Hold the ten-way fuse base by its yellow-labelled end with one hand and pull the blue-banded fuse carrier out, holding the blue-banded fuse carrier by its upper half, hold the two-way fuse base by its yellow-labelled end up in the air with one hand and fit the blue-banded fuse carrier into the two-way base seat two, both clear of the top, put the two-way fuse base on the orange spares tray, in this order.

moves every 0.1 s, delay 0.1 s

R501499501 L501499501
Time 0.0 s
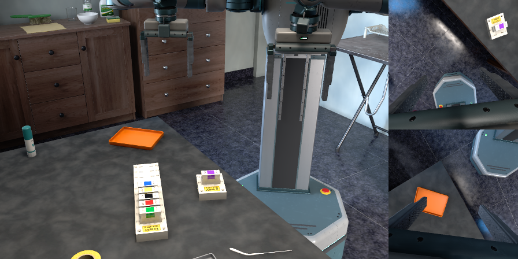C526 R480602566500600500599500487128e435548636 L568597500500600500401500513128e651538517

R501501501 L501502501
R501508501e500509499 L501508501e498510500
R501518501e500517499 L501518501e498519500
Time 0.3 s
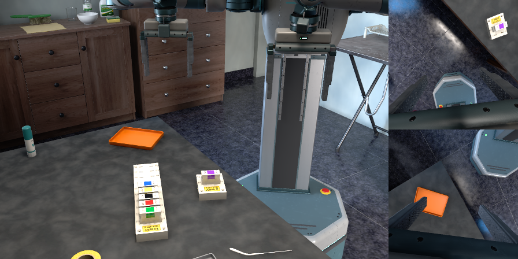C526 R480603566500600500599500487128e435548636 L568597500500600500401500513128e651539517

R501527501e500525499 L501527501e499527500
R501529500e500527499 L501529501e499529500
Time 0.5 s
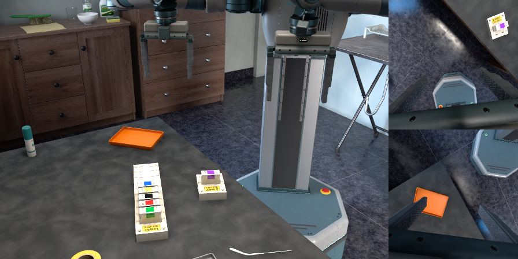C526 R480606566500600500599500487128e435552636 L568600500500600500401500513128e651543517

R501528501e500527499 L501528501e499529500
R502525501e500526499 L502525501e499527500
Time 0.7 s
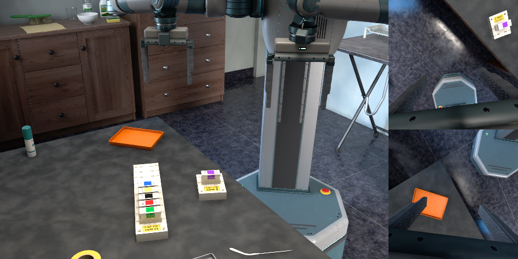C526 R480611566500600500599500487128e435556637 L568605500500600500401500513128e651547516

R502523501e500526499 L502524501e498526500
R501520501e500526498 L502521501e498524500
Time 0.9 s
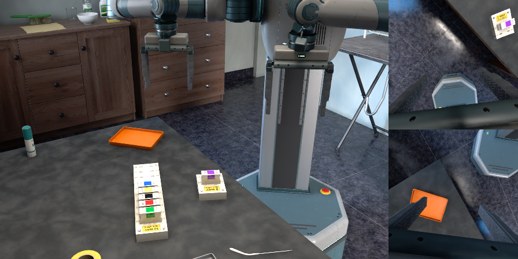C526 R480615566500600500599500487128e435560637 L568609500500600500401500513128e651552516

R501514501e500521497 L501514501e498519501
hold
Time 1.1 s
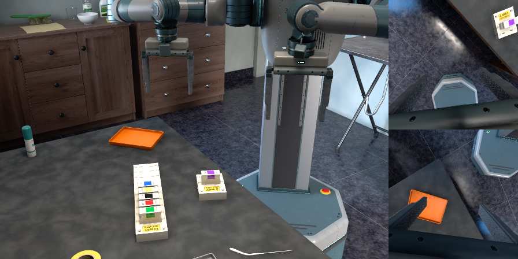C526 R480618566500600500599500487128e435564636 L568613500500600500401500513128e651555516

hold
hold
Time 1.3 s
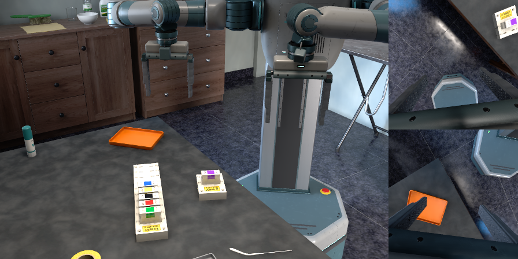C526 R480620566500600500599500487128e435565636 L568614500500600500401500513128e651556517

hold
hold
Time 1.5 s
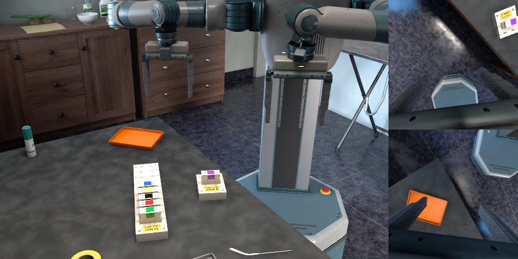C526 R480620566500600500599500487128e435565636 L568614500500600500401500513128e651556517

R500501484498511500470 L492502501498502502460
R500502465496522499500 L483503501495505504460
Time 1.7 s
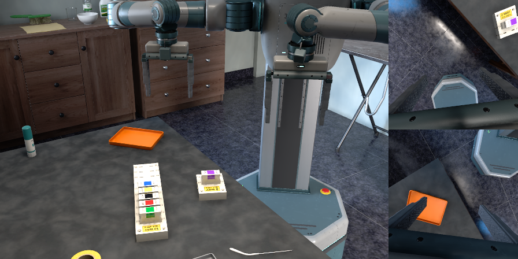C526 R480620565500600500599500485120e435565636 L567614500499600500401499513128e651556517

R499503444494535498500 L472505502493508506460
R499504430492543497500 L466506502491510508473
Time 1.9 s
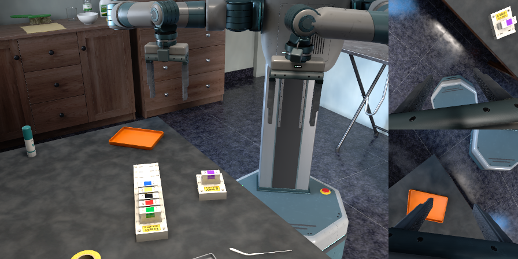C526 R480620557501600497595498469098e435565630 L563615500497600497401497517088e649557517

R499505421492549496500e508501449 L459507502490511509500
R499505415491552494500 L456508503488512510500
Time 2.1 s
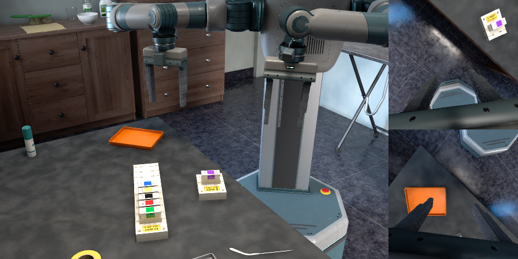C526 R480621545502600493584495446098e436566623 L557616500492599492403494523071e647558517

R499504413491554493500 L452508504487513510500
R498504412490554491500 L450508504486514510500
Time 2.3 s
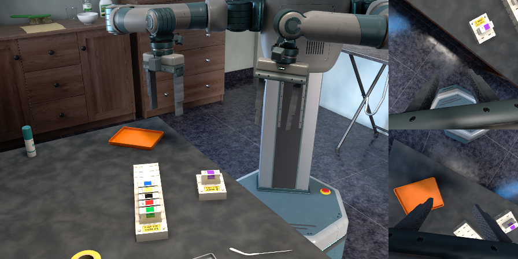C526 R479622531503599488565489425098e438566614 L550618500486598486405491530071e644559517

R498505412490555490500 L449508503485514510500
R498505411490554488500 L448508504485514510500
